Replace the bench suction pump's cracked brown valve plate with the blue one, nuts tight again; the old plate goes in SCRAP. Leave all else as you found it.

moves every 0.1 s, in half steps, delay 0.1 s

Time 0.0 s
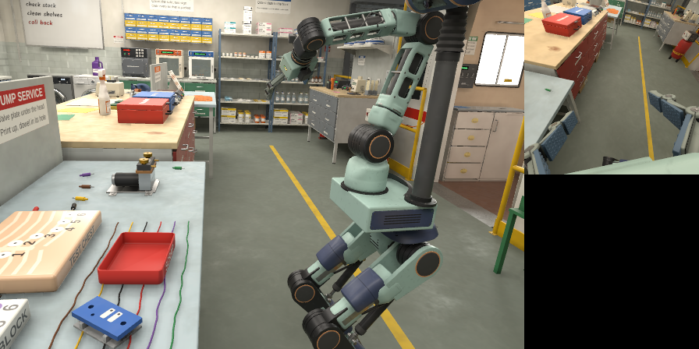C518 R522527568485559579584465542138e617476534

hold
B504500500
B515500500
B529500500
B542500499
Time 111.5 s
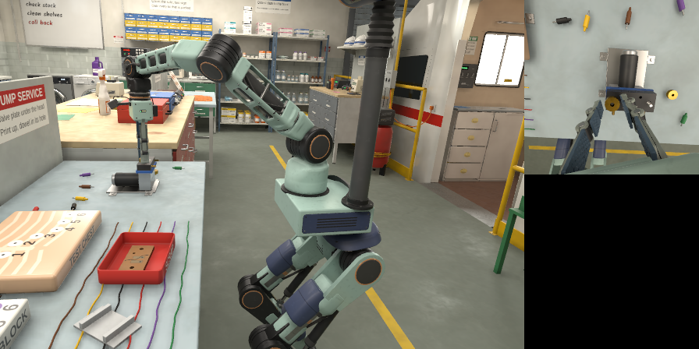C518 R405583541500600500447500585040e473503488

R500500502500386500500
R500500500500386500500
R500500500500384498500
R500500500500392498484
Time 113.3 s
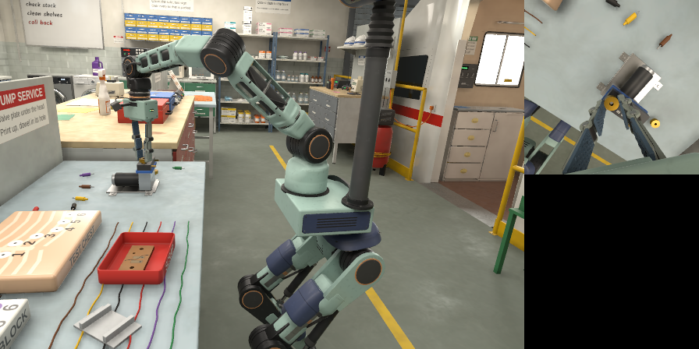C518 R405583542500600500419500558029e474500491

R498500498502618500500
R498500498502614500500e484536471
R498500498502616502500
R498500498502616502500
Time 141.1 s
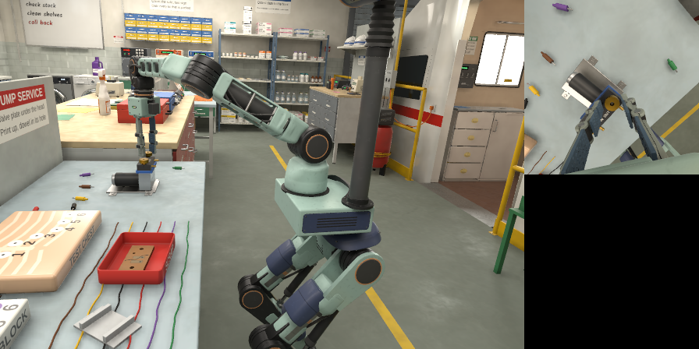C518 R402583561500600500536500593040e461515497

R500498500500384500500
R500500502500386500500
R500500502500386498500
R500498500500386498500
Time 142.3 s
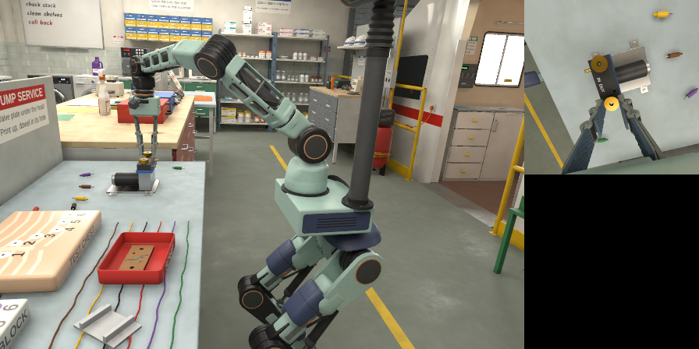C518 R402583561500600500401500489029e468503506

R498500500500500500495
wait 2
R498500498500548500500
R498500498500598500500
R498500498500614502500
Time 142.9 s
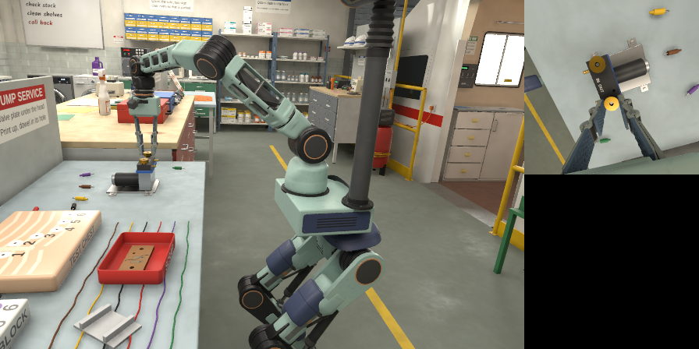C518 R402583561500600500400500504029e468504505

R498500498502614502500e484526475
R498500498502614500500
R498502498502616500500
R498502498500616502500
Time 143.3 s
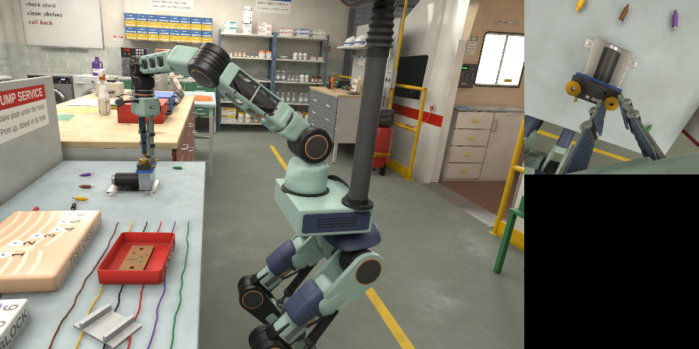C518 R402583561500600500438500578029e465509501

R498502498500614502500
R498502498502616500500
R498502498502614500500
R498502498502614500500e484530485
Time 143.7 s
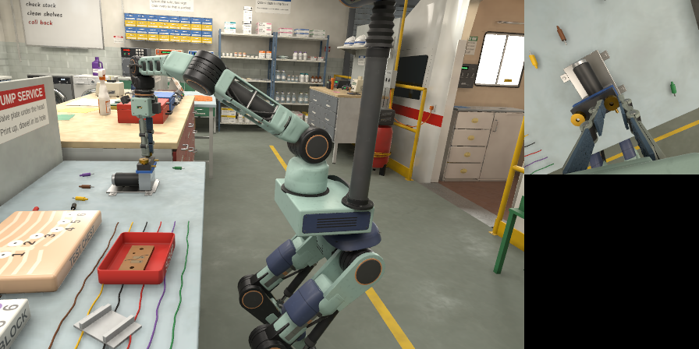C518 R402583561500600500520500598029e462514498

R498502498500614500500
R498502498500616500500
R498502498502616500500
R500502498502616500500e489528490
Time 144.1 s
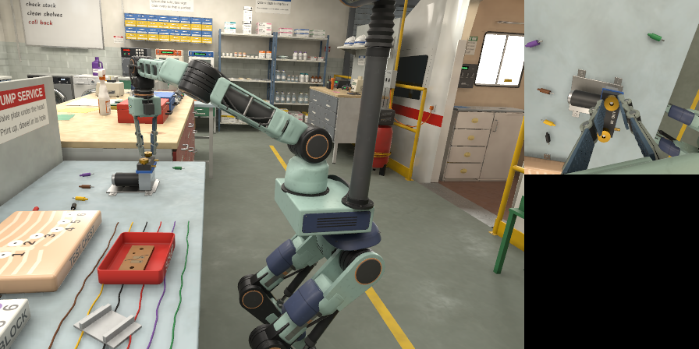C518 R402583562500600500588500548028e459519496

R500502498500616500500
R500502498500614500500
R500502498500614500500
R500502498500614500500e491526494
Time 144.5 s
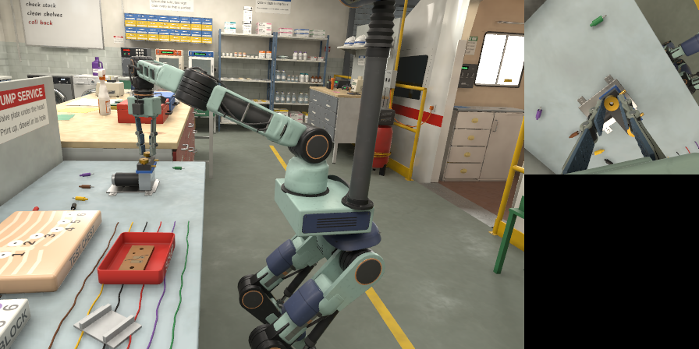C518 R402583562500600500596500473028e457524495

R501504496500616500500
R501504496502616500500
R501504496500616500500
R501504496500614500500
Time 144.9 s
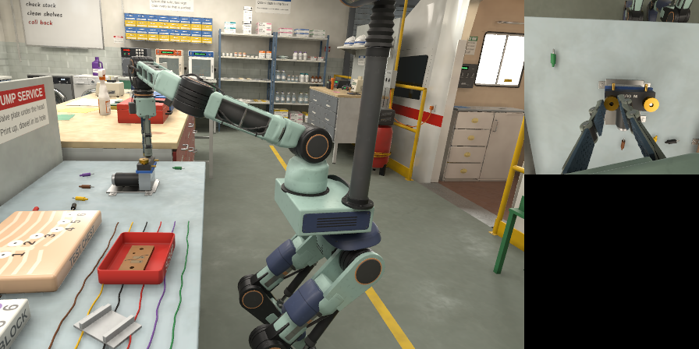C518 R402583562500600500531500405029e455529494

R501504496500606500511e494520499
R501504496500566500500
hold
R502498502500504500500
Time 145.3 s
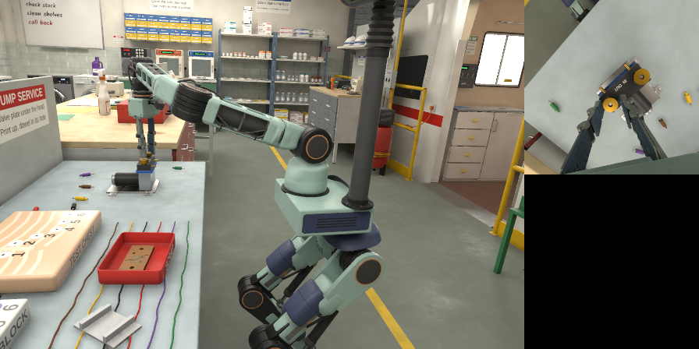C518 R401583561500600500461500408040e454532494

R502500502498492500500
R500500500498452500500
R500500500500408500500
R500498500500388500500e504486499
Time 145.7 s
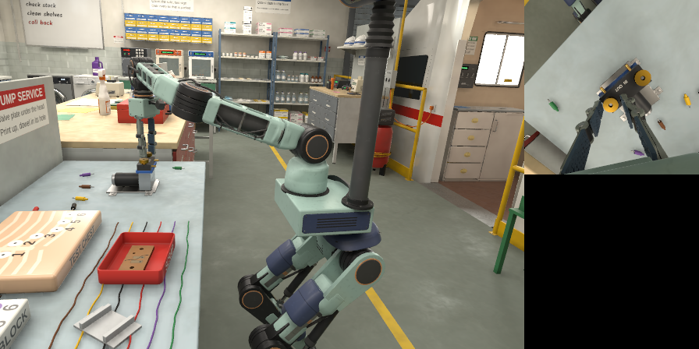C518 R402583561500600500474500403040e454532494

R500498500498384500500
R500500502498384500500
R500500502500384500500
R500500500500386500500e506486499
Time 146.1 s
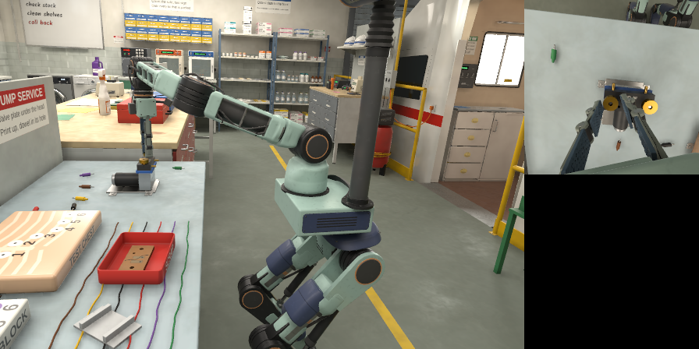C518 R402583561500600499557499418040e456527495

R500498498500386500500
R500500500500386500500
R500500500500386500500
R500500502500384500500
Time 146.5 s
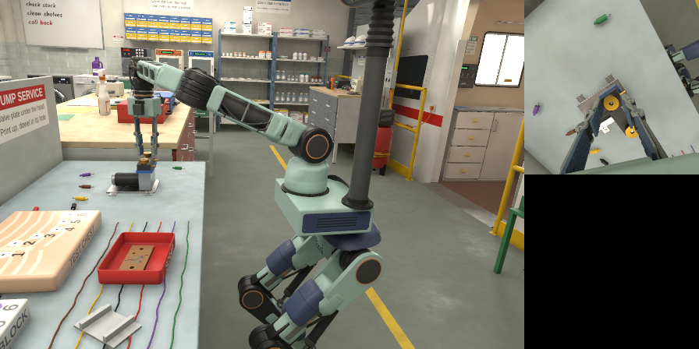C518 R402583561500600500599500490040e457523495

R500498500500386500500e509480506
R500498500500386500500
R500500500500384498500
R500498502500386498500
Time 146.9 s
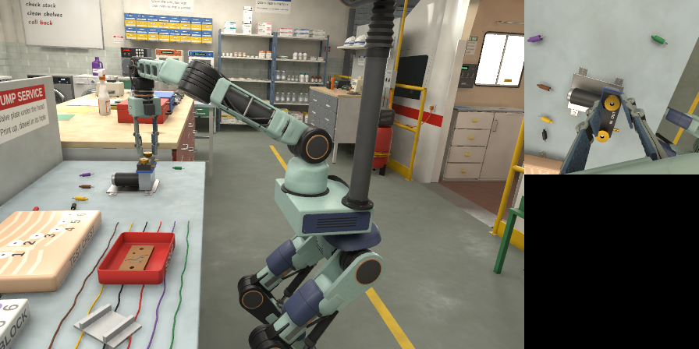C518 R402583561500600500572500570040e460518496

R500500500500386500500
R500500500498384500500e513476510
R500500500498386500500
R500500502500386500500
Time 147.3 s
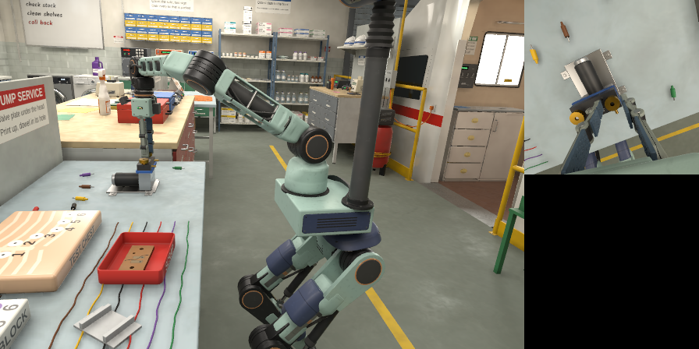C518 R402583561500600500492500600040e463513498

R502498500500388500500
R500498500500386500500
R498500500500384500500e512480516
R500500500500386500500
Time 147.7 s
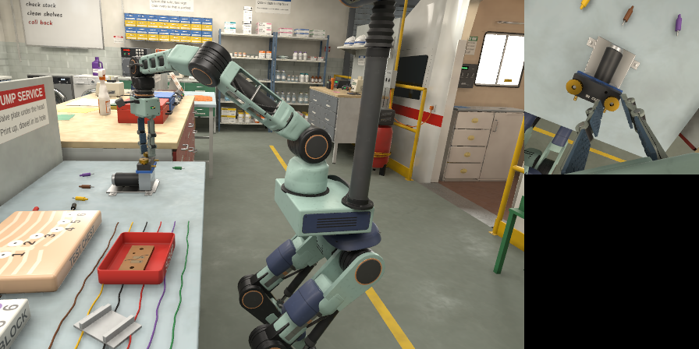C518 R402583561500600500419500558040e466507502

R500500502500394500484
R500498500500434500500
R500498500500476500500
R498500500
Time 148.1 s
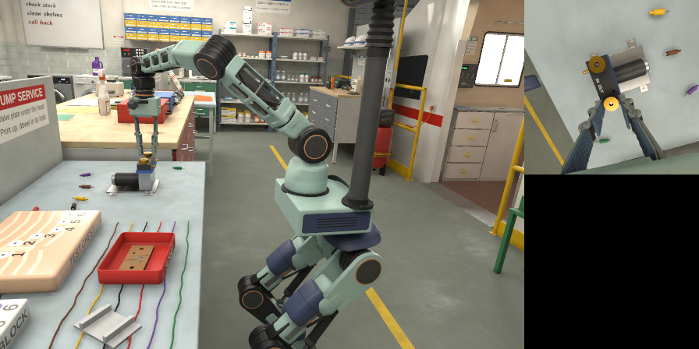C518 R402583561500600500400500491029e468503505

hold
hold
R498500500500550500500
R500500500500598500500
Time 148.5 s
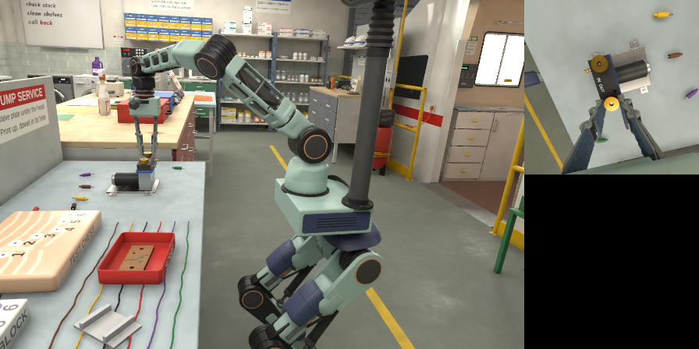C518 R402583561500600500400500494029e468503505

R500500498500614500500e483526477
R498500498500616500500
R498500498502614500500
R498500498502614500500
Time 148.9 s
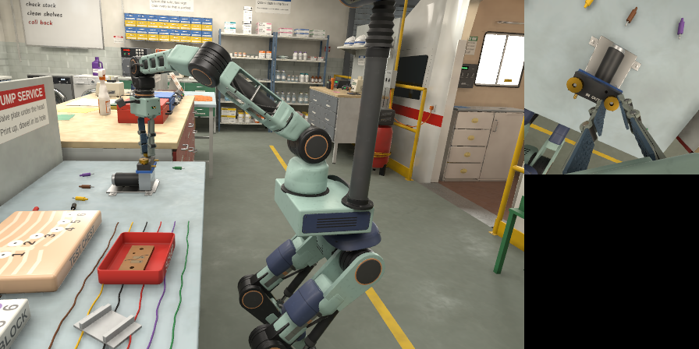C518 R402583561500600500430500572029e465508502

R498500498500614500500
R498500498500614502500e484528483
R498502498502616500500
R498502498502614500500
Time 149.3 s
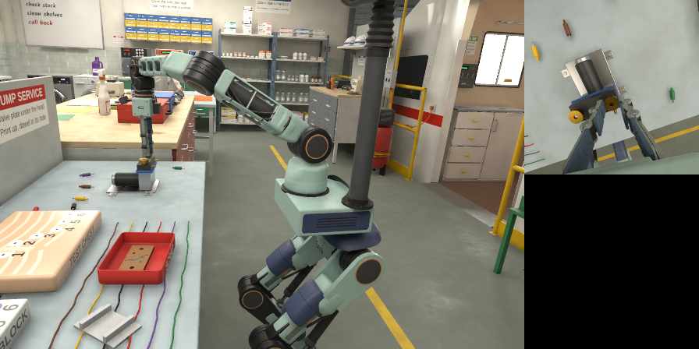C518 R402583562500600500499500600029e462513498

R498502498502616500500
R500502498502616500500
R500502498500612500500
R500502498500614500500e487530492
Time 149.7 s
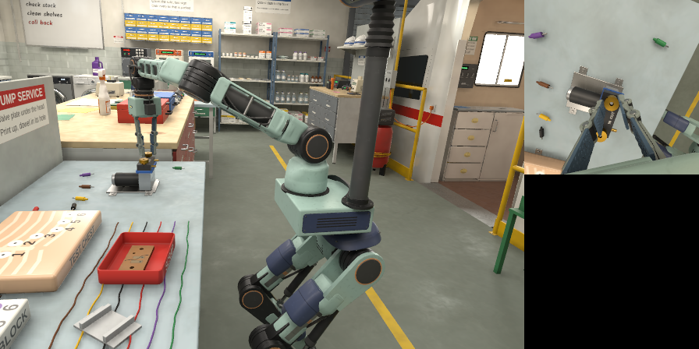C518 R402583562500600500583500556029e460518496

R500502498500616500500
R500502498500614500500
R500502498500616500500
R501502496502614500500
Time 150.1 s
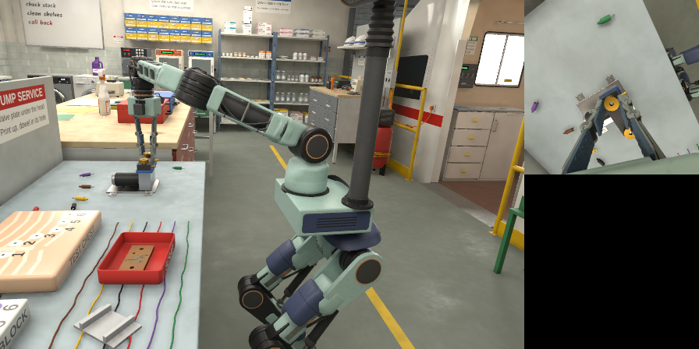C518 R402583562500600500596500473029e457524495

R501502496502614500500e491524494
R501502496500616500500
R501504496500616500500
R501504496500616502500
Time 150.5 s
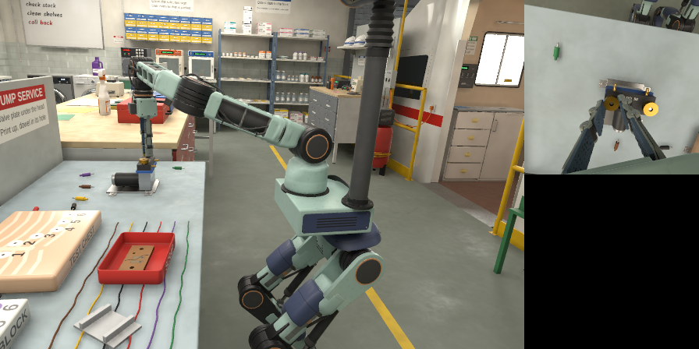C518 R402583562500600500542500409029e455528494

R501504496500614502500e492520499
R501504496500606500511
R501504496500566500500
R502502498500524500500
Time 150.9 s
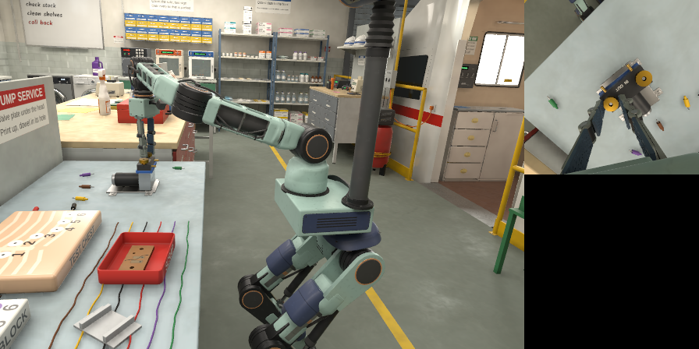C518 R402583561500600500464500407037e454532494

hold
R500500502498492500500
R500500502498452500500
R500500502500408500500
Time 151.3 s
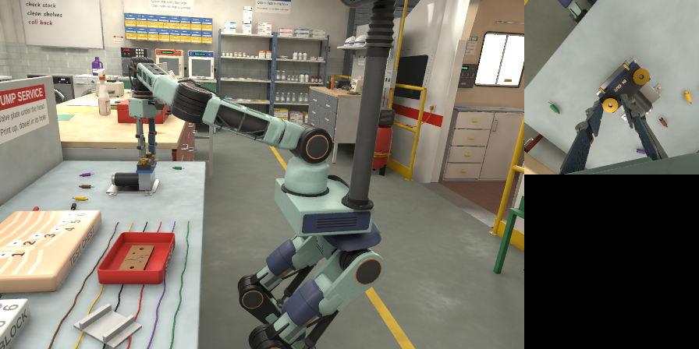C518 R402584561500600499466499406040e454532494

R500498500500390500500e504488499
R500498500500384500500
R500500500500384500500
R500500500500386498500
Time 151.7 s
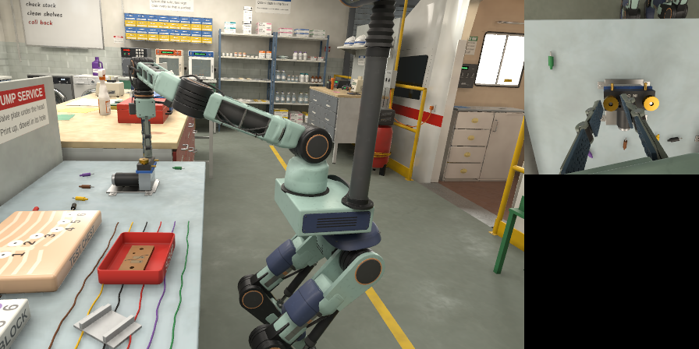C518 R402584561500600500547500412040e455529494

R500500500500384498500e506484503
R500498500498386500500
R500498500498386500500
R500500500500386500500
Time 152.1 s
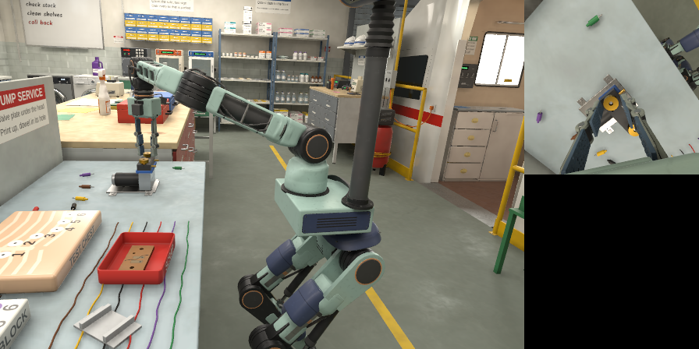C518 R402583561500600500598500479040e457525495

R500500500500386500500e508482501
R500498500500386500500
R500500502500386500500
R500500500500386500500
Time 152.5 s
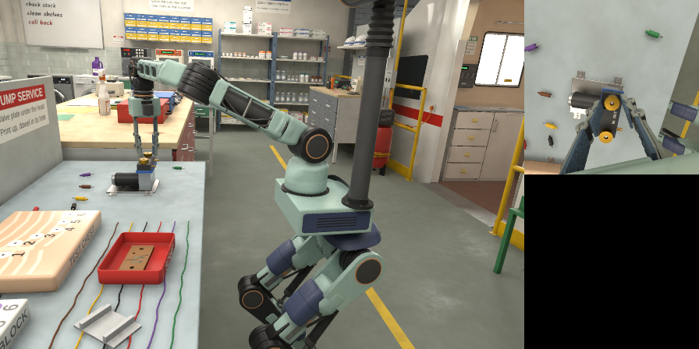C518 R402583561500600500579500562040e459520495

R500500500500386500500
R500498500500386500500e509480509
R500498502500384500500
R500500500500386500500
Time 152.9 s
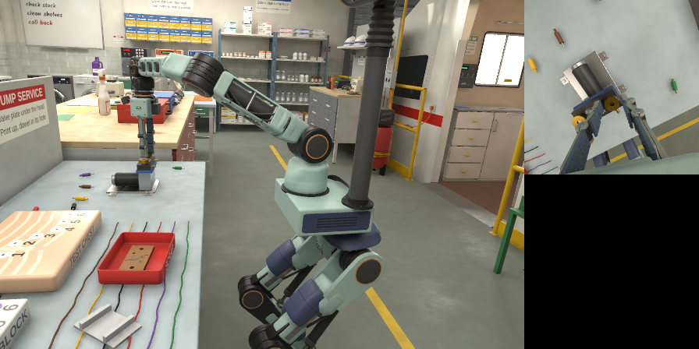C518 R402583561500600500515500599040e462514497

R500500500500386500500
R500500500500384498500
R500498502500386498500
R500498502500386500500
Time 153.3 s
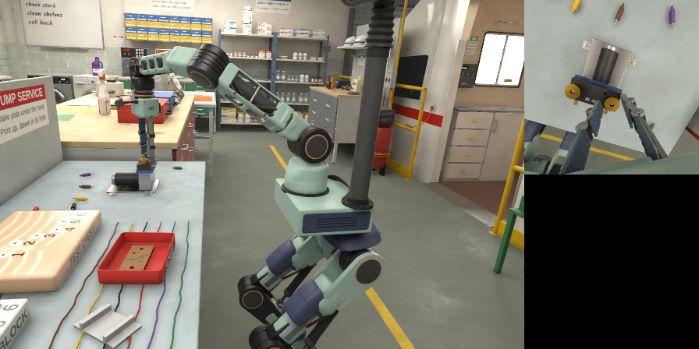C518 R402584561500600500426500567040e465509500

R500500500498386500500e512482516
R500500500498392500475
R500500500500432500500
hold
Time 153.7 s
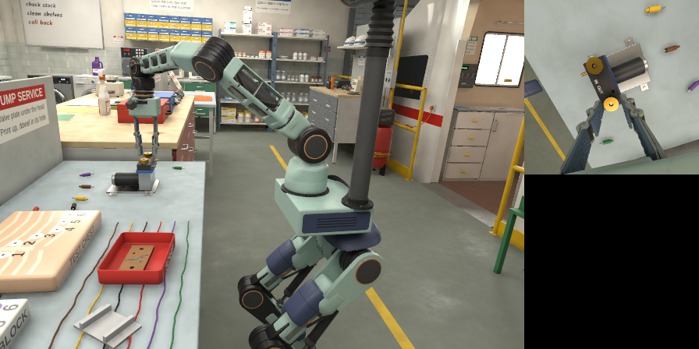C518 R402584561500600500400500499038e467504504

hold
R498500500500500500500
hold
hold
hold
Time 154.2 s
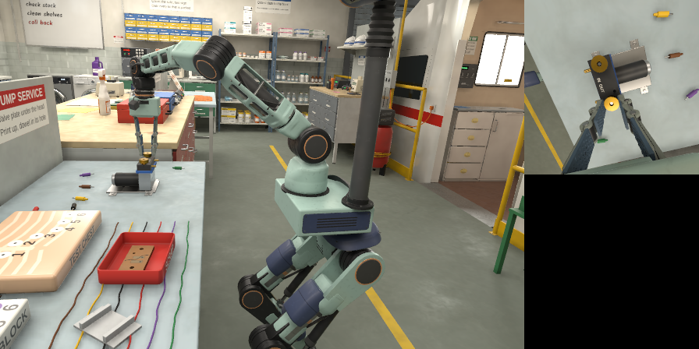C518 R402583561500600500401500489029e468504505

R500500500500546500500
R500500500500592500500
R498500498500606500500
R498500498500608500500
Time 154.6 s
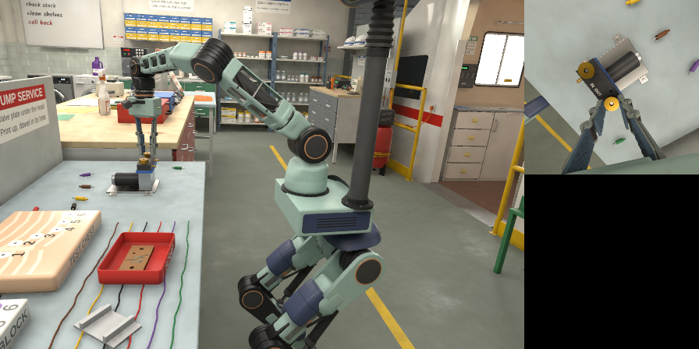C518 R402583561500600500405500532029e467505503

R498500498500608500500
R498500498502608500500e485528479
R498500498502608500500
R498500498502606500500
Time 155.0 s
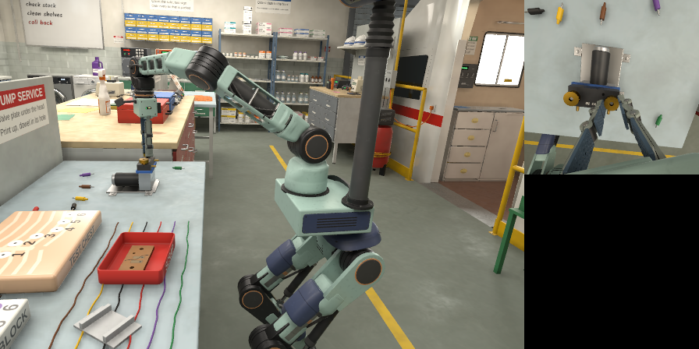C518 R402583561500600500459500591029e464510500

R500500498502608502500
R500502498502608502500
R498502498502608500500e486528486
R498502498500608500500
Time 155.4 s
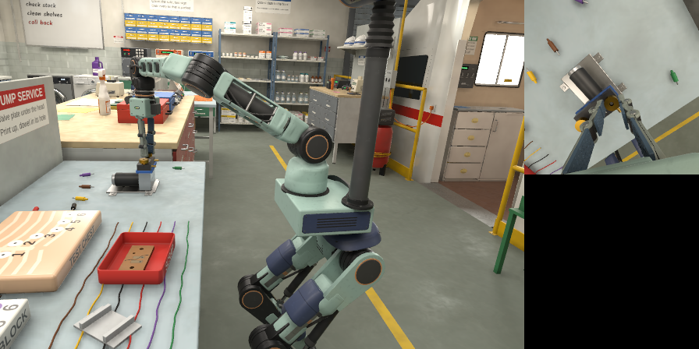C518 R402583562500600500529500596029e461515497

R498502498500608500500
R500502498502608500500
R500502498502606500500e487528492
R500502498500608500500
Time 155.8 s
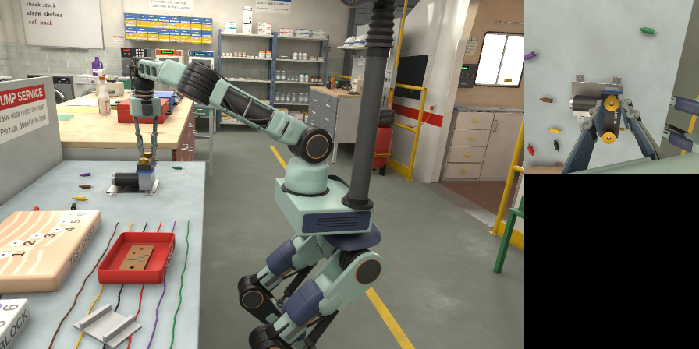C518 R402583562500600500594500535029e459520495

R500502498500608500500
R501502496500608500500
R501502496500608500500
R500502498500600500500
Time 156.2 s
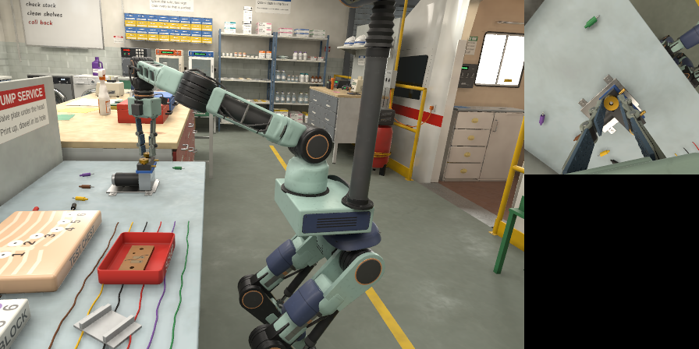C518 R402583561499600500590501456029e457525494

R502502500498566498500e493516503
hold
hold
hold
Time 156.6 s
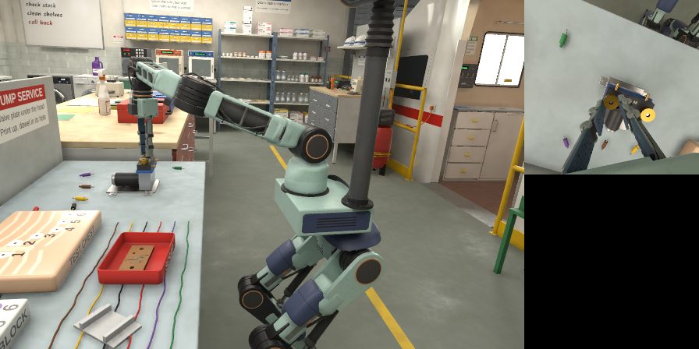C518 R401583561500600500567500426029e456528494

R500500500500500500500
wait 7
R500500500500500500521
hold
hold
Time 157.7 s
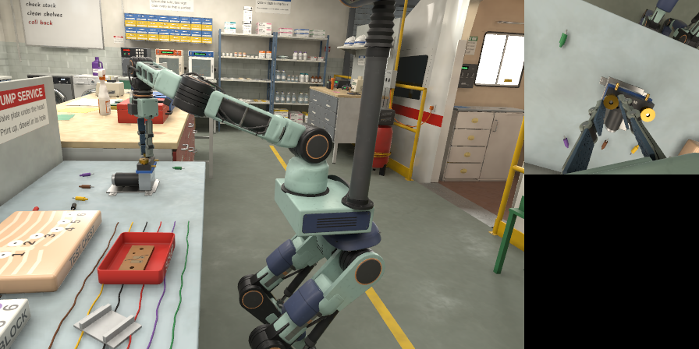C518 R401583561500600500567500426033e456528494

hold
R500500500
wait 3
R504482501500502500500
R508462501500502500540
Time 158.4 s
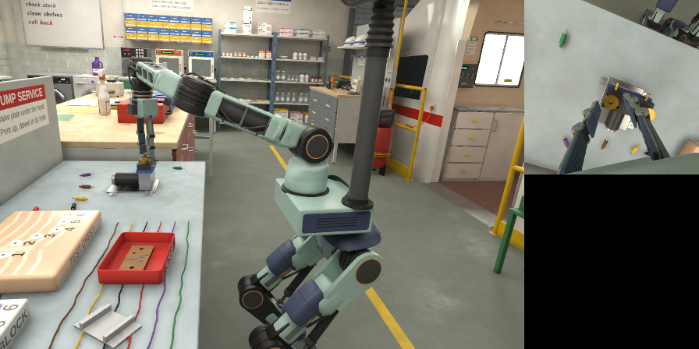C518 R401583561500600500567500426050e456528494

R514444498500502500540
R519434493500500500540
R528428488500500500540e527448496
R536428488500500498535e533442493
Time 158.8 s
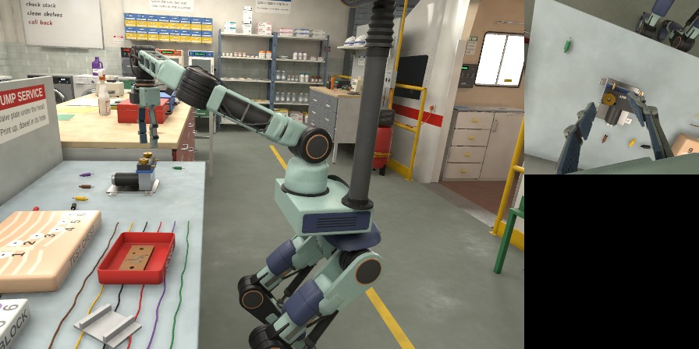C518 R404572561500600500567500425075e458522494

R532440489e532450493
R524458492e529458496
R513480496
hold
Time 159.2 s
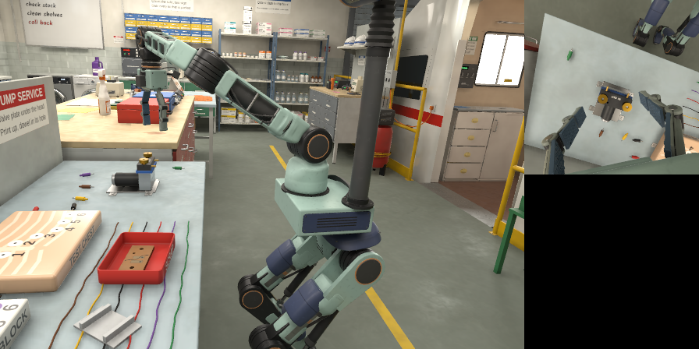C518 R411559558500600500567500425110e465511493

R500500502500500500500
R500500500
hold
hold
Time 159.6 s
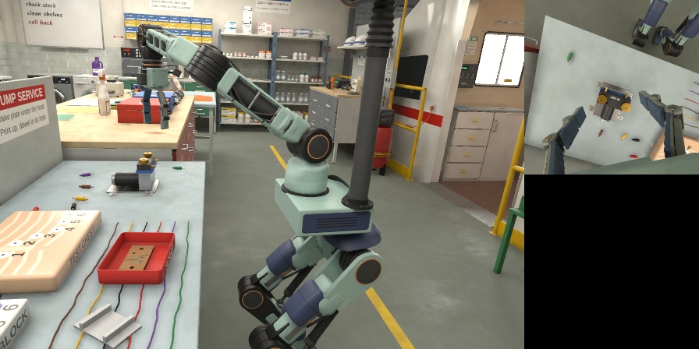C518 R411559558500600500567500425110e466510493

hold
hold
hold
hold
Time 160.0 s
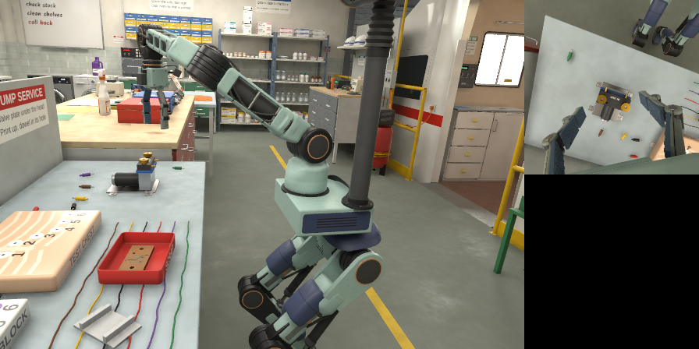C518 R411559558500600500567500425110e466510493

hold
hold
hold
hold
